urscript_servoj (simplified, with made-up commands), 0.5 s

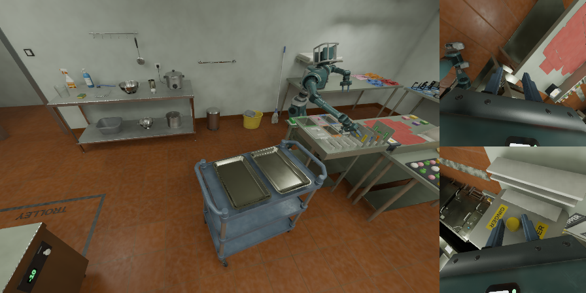R joints 75 67 -91 59 -46 28 77, 629 -529 1001, 79 19 -58, -59 49 -64, 37. L joints 55 84 -48 138 79 -80 -48, 367 297 1074, 36 -7 -93, 91 -18 37, 42. Torso joints 469. Base. Camera 424 -2271 1882, -46 61 -64, 78 62 3
right: servoj([1.3014, 1.1738, -1.5944, 1.0350, -0.8033, 0.4800, 1.3435])
right: rq_move(170)
left: servoj([0.9546, 1.4746, -0.8358, 2.4090, 1.3749, -1.4047, -0.8406])
left: rq_move(157)
set_torso([0.469])
set_base([0.000, 0.000, 0.0000])

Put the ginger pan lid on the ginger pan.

right: servoj([1.3472, 1.1897, -1.6171, 1.0611, -0.8441, 0.4920, 1.3945])
right: rq_move(252)
left: servoj([0.9537, 1.4784, -0.8359, 2.4105, 1.3758, -1.4014, -0.8413])
set_base([0.000, 0.000, 0.0001])
